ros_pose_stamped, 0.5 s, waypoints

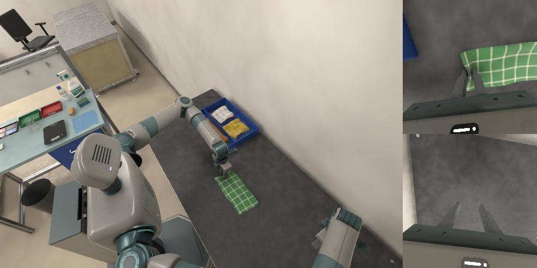R 725 -358 139, 0 0 -100, -98 -18 0, 59. L 503 146 13, 1 -6 -100, 18 -98 6, 19. Base. Camera 308 -421 1150, 12 63 -77, 93 -35 -13
right_pose: {position: {x: 0.7248, y: -0.3576, z: 0.1393}, orientation: {x: -0.768, y: 0.641, z: -0.001, w: 0.002}}
right_gripper: {position: 0.0592}
left_pose: {position: {x: 0.5028, y: 0.1459, z: 0.0135}, orientation: {x: 0.995, y: 0.089, z: 0.003, w: 0.032}}
left_gripper: {position: 0.0186}
base: {forward: 0.0000, left: 0.0000, turn_left: 0.000}

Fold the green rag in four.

right_pose: {position: {x: 0.7248, y: -0.3576, z: 0.1391}, orientation: {x: -0.768, y: 0.641, z: -0.001, w: 0.002}}
left_pose: {position: {x: 0.5036, y: 0.1385, z: 0.0108}, orientation: {x: 0.995, y: 0.086, z: 0.002, w: 0.044}}
left_gripper: {position: 0.0092}
